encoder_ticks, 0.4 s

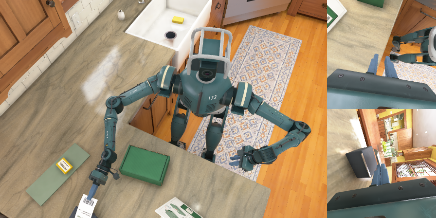R joints 82 48 -82 70 17 -28 -20, 760 -372 145, 98 -8 -18, 18 -1 98, 0. L joints 84 72 -63 112 122 -87 -45, 389 234 144, -1 -56 -83, -100 0 1, 20. Torso joints 349. Base. Camera 951 80 1402, -51 -18 -84, -30 95 -2
2981,2596,1112,2845,2239,1729,1819,0,2999,2864,1334,3319,3432,1057,1532,20,349,0,0,2048

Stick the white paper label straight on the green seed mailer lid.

2968,2668,1135,3088,2216,1605,1848,0,2999,2864,1334,3318,3432,1056,1532,20,349,0,0,2048
